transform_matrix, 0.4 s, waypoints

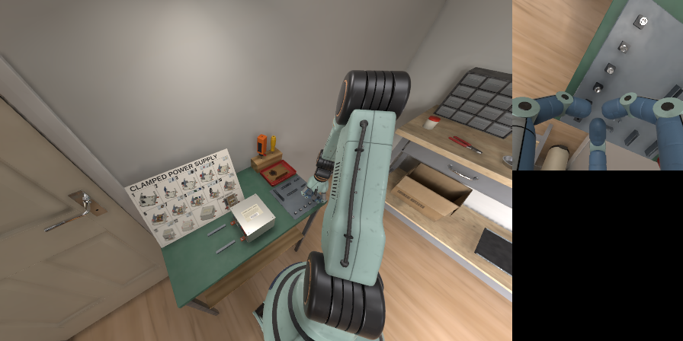R 272 -337 61, -1 1 -100, 100 0 -1, 13, tips 0 -16 133, 12 7 132, -12 7 132. Base. Camera 34 164 769, 56 -39 -73, -57 -82 0
matrix: 0.003 1.000 -0.007 0.272 1.000 -0.003 0.006 -0.337 0.006 -0.007 -1.000 0.061; gripper: 0.013; thumb: 0.000 -0.016 0.133; index: 0.012 0.007 0.132; middle: -0.012 0.007 0.132
base: 0.000 0.000 0.000

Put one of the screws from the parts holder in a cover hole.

matrix: 0.003 1.000 -0.007 0.272 1.000 -0.003 0.005 -0.336 0.005 -0.007 -1.000 0.030; gripper: 0.015; index: 0.014 0.007 0.133; middle: -0.014 0.008 0.133
